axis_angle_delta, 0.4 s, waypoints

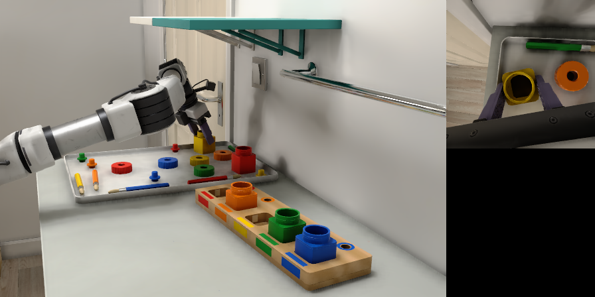R 831 344 46, 45 14 -88, 29 -96 0, 50. Base. Camera 355 -1025 402, 35 90 -26, 93 -36 1

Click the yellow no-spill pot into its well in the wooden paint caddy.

position: 0.0 0.0 1.4; gripper: 4.0
base: 0.0 0.0 0.0
